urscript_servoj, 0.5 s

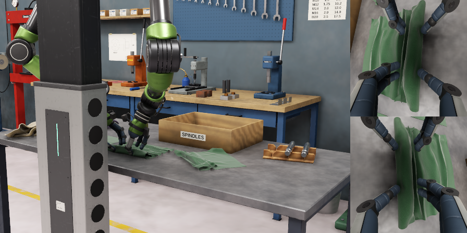R joints -45 -37 105 31 -72 22, 158 -51 31, 31 42 -85, 94 0 34, 35, tips 0 -26 145, 12 26 147, -12 26 146. L joints -44 -37 105 31 -73 21, 160 52 31, 31 -42 -85, -94 0 -34, 35, tips 0 27 145, 12 -25 147, -12 -26 146. Torso joints 839. Base. Camera -1112 -1195 458, 79 59 -17, 60 -80 0
servoj([-0.7937, -0.6466, 1.8290, 0.5370, -1.2603, 0.3804]) # right
rq_move(184) # right
set_thumb([0.000, -0.026, 0.145]) # right
set_index([0.012, 0.026, 0.147]) # right
set_middle([-0.012, 0.026, 0.146]) # right
servoj([-0.7675, -0.6443, 1.8310, 0.5339, -1.2778, 0.3611]) # left
rq_move(183) # left
set_thumb([0.000, 0.027, 0.145]) # left
set_index([0.012, -0.025, 0.147]) # left
set_middle([-0.012, -0.026, 0.146]) # left
set_torso([0.839])
set_base([0.000, 0.000, 0.0000])

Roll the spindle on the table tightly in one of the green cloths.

servoj([-0.5004, -0.5073, 1.7188, 0.6064, -1.6481, 0.2339]) # right
rq_move(180) # right
set_thumb([0.000, -0.027, 0.145]) # right
set_index([0.012, 0.027, 0.147]) # right
set_middle([-0.012, 0.027, 0.146]) # right
servoj([-0.4930, -0.5044, 1.7210, 0.5982, -1.6552, 0.2314]) # left
rq_move(180) # left
set_thumb([0.000, 0.028, 0.145]) # left
set_index([0.012, -0.027, 0.147]) # left
set_middle([-0.012, -0.027, 0.146]) # left
set_base([0.000, 0.000, -0.0001])
